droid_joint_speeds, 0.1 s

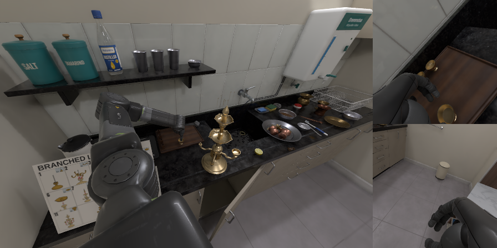R joints 87 123 -99 63 138 -69 -50, 96 -732 222, 9 32 -94, 96 -27 0, 19, tips 15 30 124, 23 64 125, 7 64 125, -10 40 66, -22 39 59. L joints 88 91 -120 99 40 -55 97, 340 612 77, -1 0 -100, -47 -88 0, 46, tips 15 -16 124, 24 -77 125, 6 -77 125, -10 -40 66, -21 -39 59. Torso joints 380. Base. Head 57 38. Camera 35 72 666, 43 66 -62, 84 -54 0

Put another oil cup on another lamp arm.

[0.00, 0.00, 0.00, 0.01, 0.00, 0.01, 0.01, 0.80, 0.000, 0.000, 0.000, 0.000, 0.000, 0.000, 0.000, 0.000, 0.000, 0.000, 0.000, 0.000, 0.000, 0.000, 0.000, 0.00, -0.01, 0.00, -0.01, 0.00, 0.00, 0.00, 0.52, 0.000, 0.000, 0.000, 0.000, 0.000, 0.000, 0.000, 0.000, 0.000, 0.000, 0.000, 0.000, 0.000, 0.000, 0.000, 0.000, 0.000, 0.000, 0.00, 0.00, 0.00]
